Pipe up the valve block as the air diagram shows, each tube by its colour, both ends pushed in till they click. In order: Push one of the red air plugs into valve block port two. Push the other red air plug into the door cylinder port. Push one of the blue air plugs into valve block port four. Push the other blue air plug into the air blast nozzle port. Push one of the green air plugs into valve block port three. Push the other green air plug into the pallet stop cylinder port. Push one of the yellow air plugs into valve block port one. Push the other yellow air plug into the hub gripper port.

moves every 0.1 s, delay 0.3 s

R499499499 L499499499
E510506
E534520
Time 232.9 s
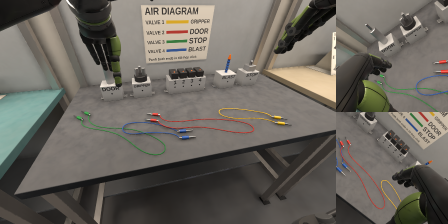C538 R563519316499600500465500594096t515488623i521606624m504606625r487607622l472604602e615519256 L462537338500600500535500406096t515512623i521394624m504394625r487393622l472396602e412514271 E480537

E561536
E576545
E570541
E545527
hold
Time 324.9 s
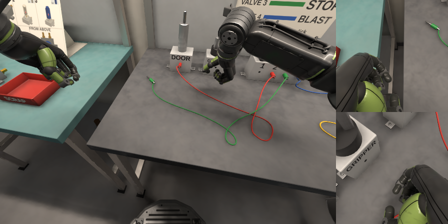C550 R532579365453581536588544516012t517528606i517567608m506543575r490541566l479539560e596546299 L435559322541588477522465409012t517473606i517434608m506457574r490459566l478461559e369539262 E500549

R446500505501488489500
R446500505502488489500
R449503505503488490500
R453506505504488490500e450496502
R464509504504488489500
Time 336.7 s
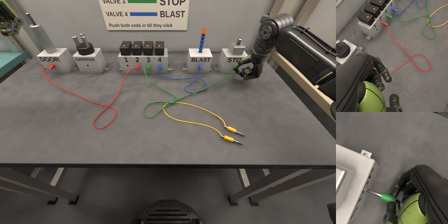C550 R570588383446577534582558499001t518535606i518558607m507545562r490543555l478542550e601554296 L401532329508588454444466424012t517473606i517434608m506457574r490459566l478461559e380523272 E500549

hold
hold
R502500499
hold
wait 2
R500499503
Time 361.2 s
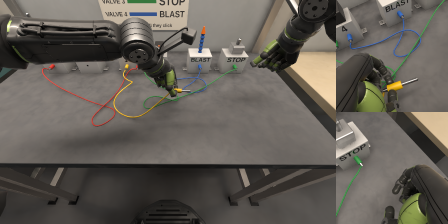C550 R569565355455588514582534546012t517527607i518567608m507543574r490540566l478539559e614544281 L501579336535592480496480402001t517465605i519443607m507455563r490457555l478458551e409526300 E500549

L450499514495482499500t501493496i501507497m500500501l501500501e475503483
L450499514496482499500e477504483
L450500513496481499500e479505484
L451499513496481498500e481504484
L451499514496481498500
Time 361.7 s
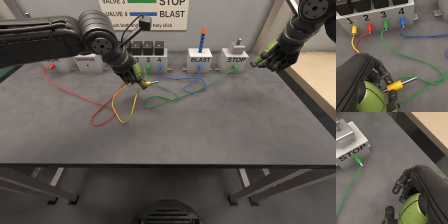C550 R569565355455588514582534546012t517527607i518567608m507543574r490540566l478539559e614544281 L474578344542590485529471409001t518465606i518442607m507455562r489457555l478458550e394527291 E500549

L451499513496482498500
L450499513496482498500
L450499514496482497500
L451499514497481497500
L451499513497481497500e492502490
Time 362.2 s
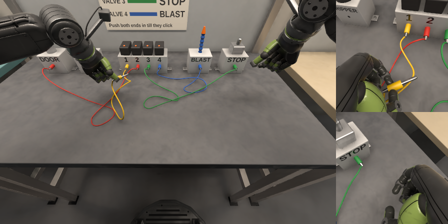C550 R569565355455588514582534546012t517527607i518567608m507543574r490540566l478539559e615544281 L448578352549587494557463427001t518465605i518442607m507455563r489456555l478458551e384531282 E500549

L451499513497481497500e494501492
L452499514498482496500e495504495
L455500515498482496500e498503499
L460501516498481496500
L470505517498481496500t501492496i502508496l500501500
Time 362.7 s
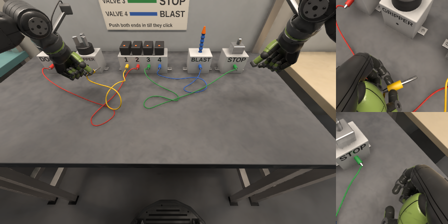C550 R569565355455588514582534546012t517527607i518567608m507543574r490540566l478539559e615544281 L422578361555584507576455453001t518465605i518442607m507455563r489456555l478458551e379533277 E500549

L480511518499481496500
L491517517499481496500t501490495i502509495
L497522514499482496500t501493496i501507496
L501518510500486497500
L501511505501489498500
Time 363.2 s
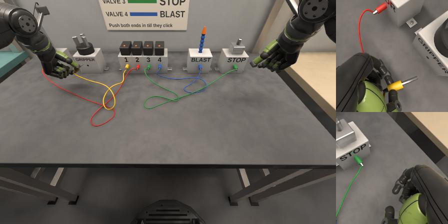C550 R569565355455588514582534546012t517527607i518567608m507543574r490540566l478539559e615544281 L405582371556579524583446483001t518465605i519442607m507455563r489457555l478458551e380535279 E500549

L500504502
L500500500500498500500
hold
hold
hold
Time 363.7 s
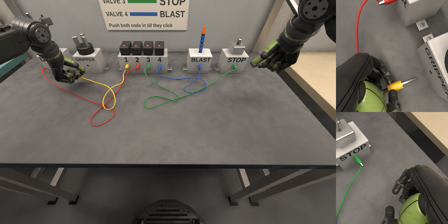C550 R569565354455588514582534546012t517527607i518567608m507543574r490540566l478539559e615544281 L405589375554577535582443500001t518465605i519442607m507455563r489457555l478458551e382538283 E500549

L500499501
L501499503
L501499505
L501499505499500500500
L501499505
L501499505
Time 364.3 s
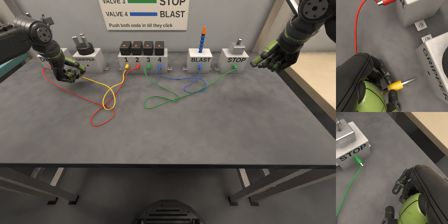C550 R569565355455588514582534546012t517527607i518567608m507543574r490540566l478539559e615544281 L405589377554577535582443500001t518465605i519442607m507455563r489457555l478458551e383538284 E500549

L500499504
L500499504
L500499504
L500499504
L500499504
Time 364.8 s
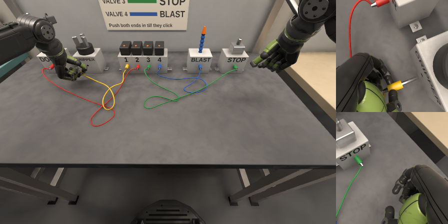C550 R569565354455588514582534546012t517527607i518567608m507543574r490540566l478539559e615544281 L405589380554577534582443501001t518465605i519442607m507455563r489457555l478458551e386539287 E500549

L500499504
L501499503
L500498502
L500498500
hold
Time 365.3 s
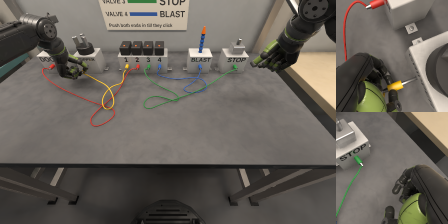C550 R569565354455588514582534546012t517527607i518567608m507543574r490540566l478539559e615544281 L405590382554577534582443501001t519465605i519442607m507455563r489457555l478458551e388539289 E500549

hold
L500498503
L500498508
L501499510e513498511
L501499509t501492496
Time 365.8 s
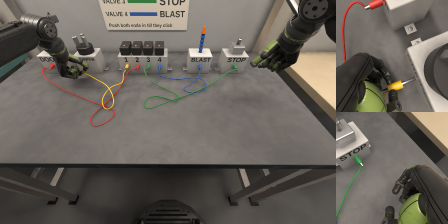C550 R569565354455588514582534546012t517527607i518567608m507543574r490540566l478539559e615544281 L405590383554577534582443501001t519465605i519442607m507455563r489457555l478458551e388539290 E500549

L501498508t502490495i501509495
L500498507500500500500t502488494i501511494
L500498508t503486493i502513493
L501499509t504484492i503514492
L501499510t505483490i504516490
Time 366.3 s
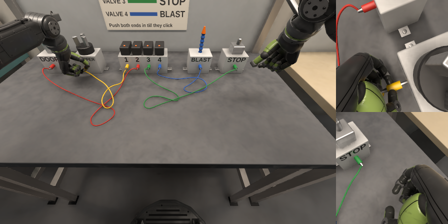C550 R569564355455588514582534546012t517527607i518567608m507543574r490540566l478539559e615544281 L405589388554578533582443501001t517465605i518442607m507455563r489457555l478458551e394539295 E500549

L500499510
L501499509t505482490i504518490
L500498508
hold
hold
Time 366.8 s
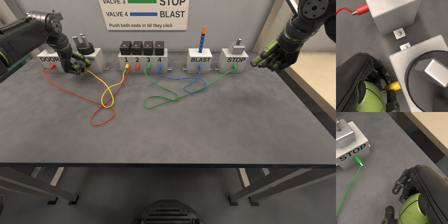C550 R569564355455588514582534546012t517527607i518567608m507543574r490540566l478539559e614544281 L405589391554577533582443501001t516464605i518442607m507455563r489457555l478458551e397540297 E500549

hold
L501499501t503486493i503514492
L501499497t501495498i501505498
L501499497t500501500i500499500
L501499497t500504501i500497500
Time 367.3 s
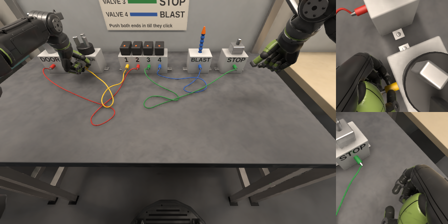C550 R569564355455588514582534546012t517527607i518567608m507543574r490540566l478539559e614544282 L405589391554577533582443502001t516464605i518442608m507455563r489457555l478458551e398540299 E500549

L501498497t500505501i500496500
L499497497t500508501i499492500m500501505r500502504l501501504
L495491495t501505501i499492500m500501506r500501503l501501503
L491485490t501502500i499496500m500500506r500502506l501502506
L491481480500502502500t501500500m499500506r500501503l500500503
